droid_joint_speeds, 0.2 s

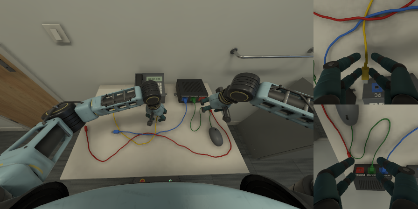R joints 68 79 -71 134 67 -81 -35, 425 -280 140, 34 -4 -94, 1 100 -4, 44, tips 19 -30 131, 19 30 131, -19 30 131, -19 -30 131. L joints 63 20 -76 106 60 -93 -27, 417 -14 78, 14 -11 -98, 29 95 -7, 20, tips 19 18 131, 19 -18 131, -19 -13 131, -19 12 131. Torso joints 679. Base. Head -2 53. Camera 127 -3 571, 60 -2 -80, -3 -100 0

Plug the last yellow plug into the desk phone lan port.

[0.00, 0.01, 0.00, -0.01, 0.00, 0.01, -0.01, 0.61, 0.000, 0.000, 0.000, 0.000, 0.000, 0.000, 0.000, 0.000, 0.000, 0.000, 0.000, 0.000, 0.03, 0.16, 0.23, -0.57, 0.48, -0.27, -0.04, 0.82, 0.000, 0.000, 0.000, 0.000, 0.000, 0.000, 0.000, 0.000, 0.000, 0.000, 0.000, 0.000, 0.000, 0.000, 0.000, 0.00, 0.00, 0.00]
